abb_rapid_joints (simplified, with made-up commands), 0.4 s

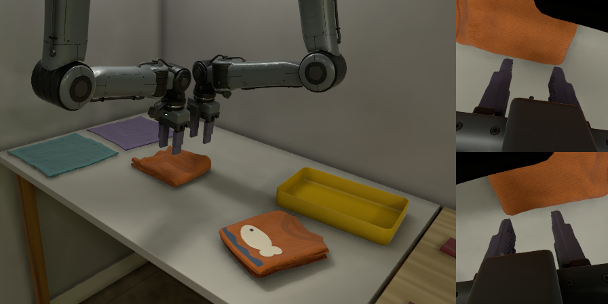R joints -21 9 -27 107 14 -79 -97, 279 -129 112, 8 2 -100, 93 36 8, 46. L joints -2 13 -59 99 -10 -86 1, 234 -8 114, 8 3 -100, -93 -36 -8, 46. Torso joints 670. Base. Camera -835 440 612, 78 -47 -40, -49 -87 6
T_ROB_R: MoveAbsJ [-21.4,9.2,-26.9,107.2,14.4,-79.1,-97.2], v10, fine, tool0;
T_ROB_R: g_MoveTo 45.6;
T_ROB_L: MoveAbsJ [-1.6,13.4,-59.2,98.8,-9.7,-85.7,0.7], v10, fine, tool0;
T_ROB_L: g_MoveTo 45.8;
Set_torso [670.4];
Set_base [0.0,0.0,0.0];

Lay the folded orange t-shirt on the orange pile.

T_ROB_R: MoveAbsJ [-29.1,6.8,-21.6,103.1,11.0,-64.3,-99.6], v200, fine, tool0;
T_ROB_R: g_MoveTo 49.2;
T_ROB_L: MoveAbsJ [6.1,14.9,-78.1,90.9,-1.8,-79.1,11.0], v200, fine, tool0;
T_ROB_L: g_MoveTo 48.8;
Set_base [0.0,-0.1,0.0];
